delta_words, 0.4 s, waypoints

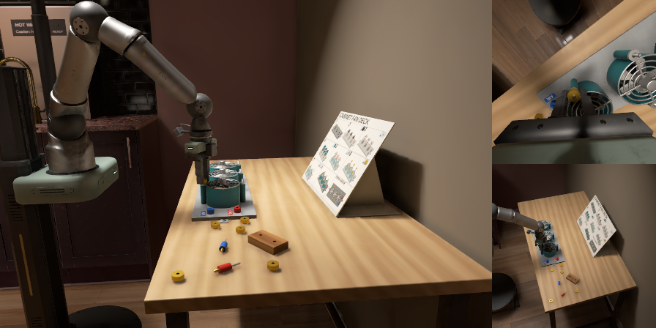R -139 282 1015, 0 100 0, 43 0 90, 23. Camera 374, 0 23 97, 100 2 0

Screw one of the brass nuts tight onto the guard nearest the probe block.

R right 0 cw 36 close 23
